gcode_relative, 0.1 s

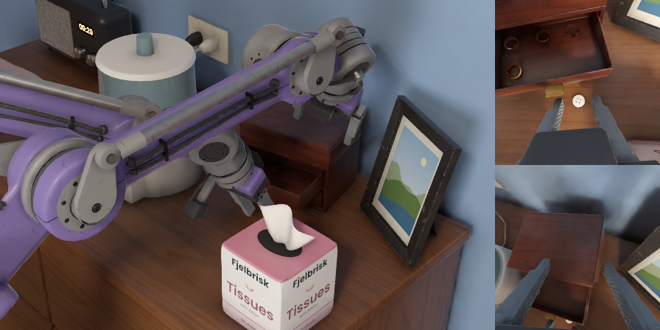R 744 -125 161, 41 42 -81, 34 -90 -29, 79. L 616 -114 45, 49 6 -87, 12 -99 0, 41. Camera -136 -830 823, 59 59 -55, 71 -71 0

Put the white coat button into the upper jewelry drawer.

T2 G91 G1 X1.5 Y0.1 Z-3.5
